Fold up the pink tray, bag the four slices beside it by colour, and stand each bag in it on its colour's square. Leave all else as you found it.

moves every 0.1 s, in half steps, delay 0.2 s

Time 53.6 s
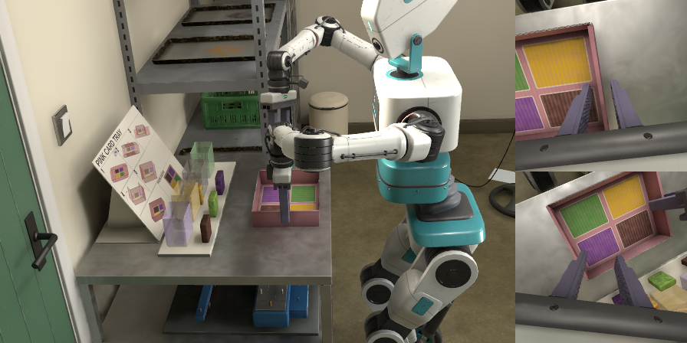C527 R503709699494596473436476427046e550642778 L505740644500600500491500400032e521654573

R500500500500500500500
hold
hold
hold
hold
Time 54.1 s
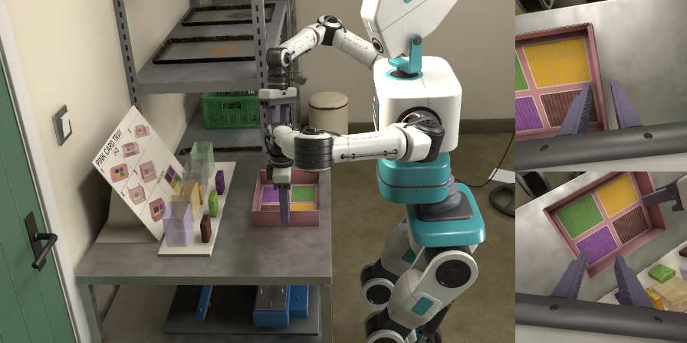C527 R503708699494596472434475429046e551642779 L504740644500600500491500400032e521654573

R501502499
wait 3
L501470501
L501444504
L502458523
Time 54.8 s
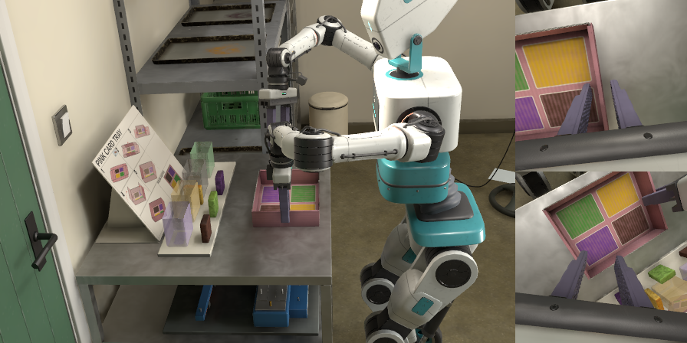C527 R503708699494596472434475429046e551642779 L505740644500600500491500400032e522653573

L503490535
L502516528e486502532
L501530510e493506515
L500522500
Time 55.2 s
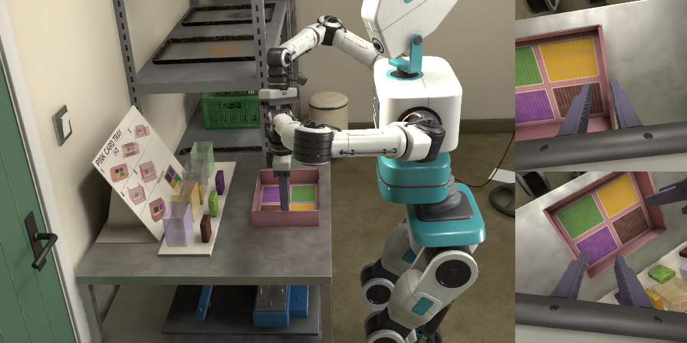C527 R503708699494596472434475429046e551642779 L505733649500600500491500400032e520650578

L500518497
hold
hold
R471504467494512500500 L500486497
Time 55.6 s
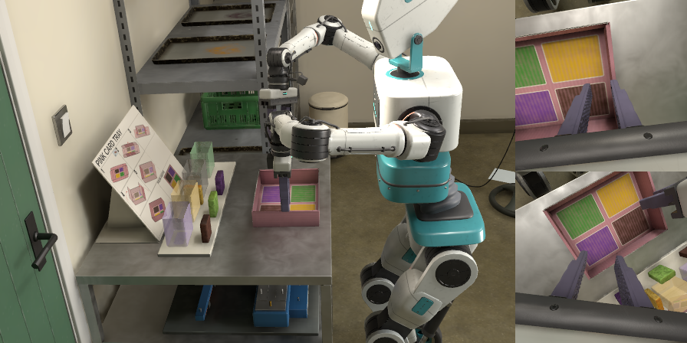C527 R503708699494596472434475429046e551642779 L505735650500600499491499400032e520650579

R445510433489524500500 L497454494500500500500
R436512420487528498500e453498445 L486428483501502504500
R437510422484528498500 L474422467498504510496
R436510420484528498500 L456444445495504515500
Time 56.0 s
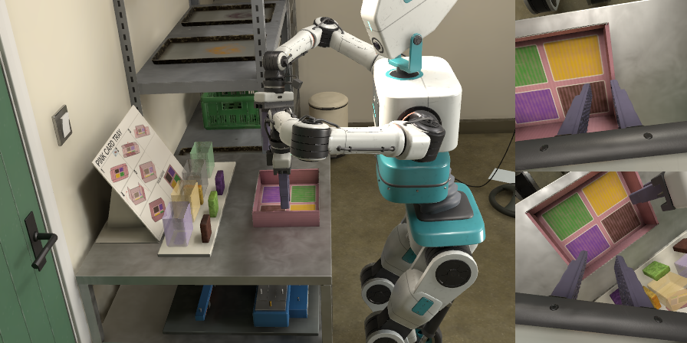C527 R497709692491595469428473436046e546642774 L505730649500600499491499400032e520648578

R436512420486528500500 L440470425494506520493
R434510419486528500500 L432482413492506524500e536492442
R436510420486528500500 L432482410491506525497e537494446
R436510423486528500500 L433482415492506524500e537500449
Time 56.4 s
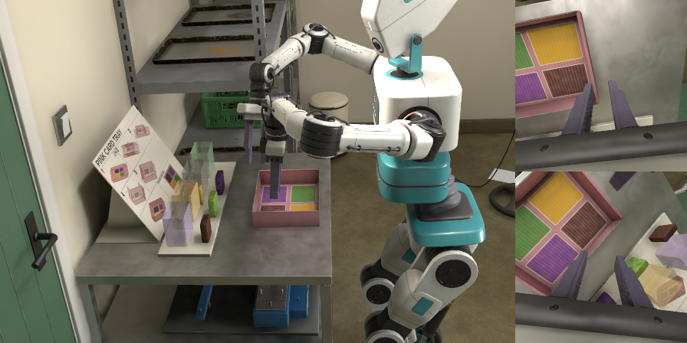C527 R482712673485591461415468458046e535645757 L494718635487599496487495401025e528643566

R433512423486528500500 L433484415492506524497
R433512423484528501500 L432482413492506524500
R434510422484528501500 L432482413491506525497
R436512423486528500500 L433482415491506525500
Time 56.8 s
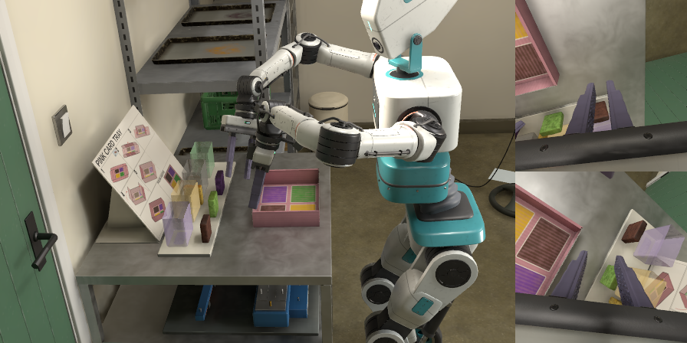C527 R469714658479588456409467477046e530648746 L481714619471595492485488402019e534644557

R434518425486528500500 L433482415492506524497e539514460
R436528426486528500500 L433480415492506524500e539514463
R442534433486526500500 L438480421492506524500e535518467
R464522459492516500500 L463488449495504515500e522514479
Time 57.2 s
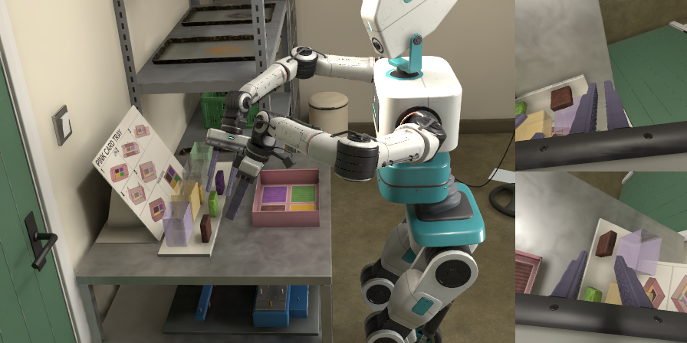C527 R454718639470583452406467502046e525656723 L464710597452587489483478404013e545648546

L486496483e507506493
Le500500500
hold
R499504499
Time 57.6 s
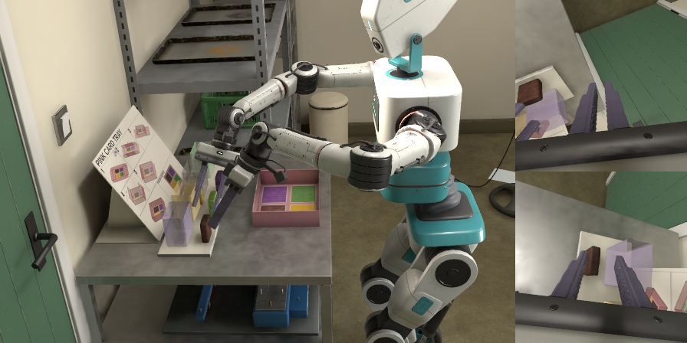C527 R448722632466581451406468513046e525660715 L458708588444582488482474405013e548650543

R500526497499502501500
R502548496499504501500
R502554496
R502544496500500500473
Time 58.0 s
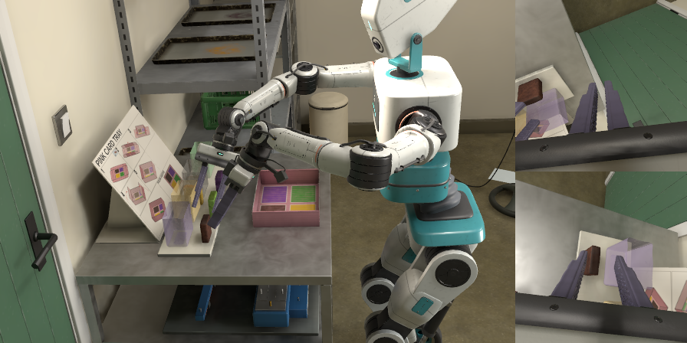C527 R448725632465580451406468514046e525662716 L458708589444582487483474405013e548650543

R500528500
R500514503
hold
hold
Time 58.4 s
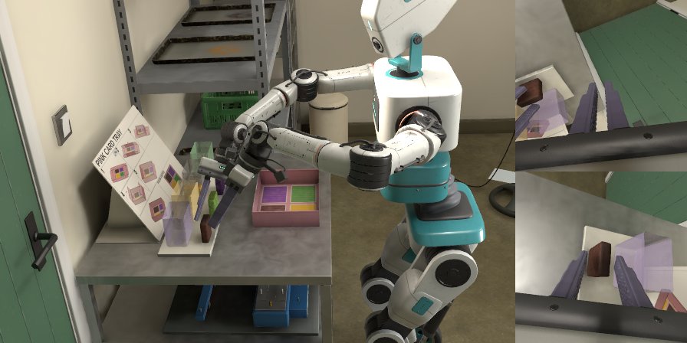C527 R448733631465580451407468515043e525666715 L458708589444582487483474405013e548650543

hold
hold
hold
hold
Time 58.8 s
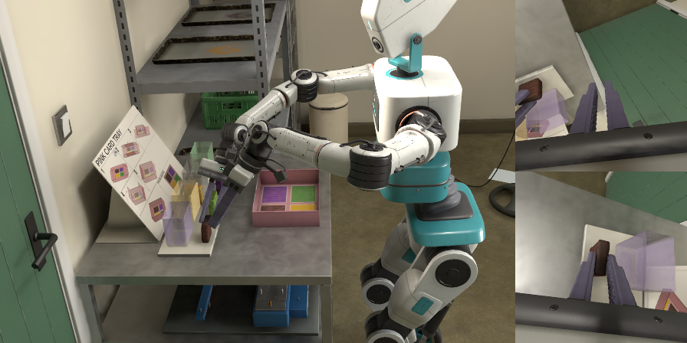C527 R448734631465580451407468515019e525666715 L458708589444582487483474405013e548650543

hold
hold
R501498499
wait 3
R499476501
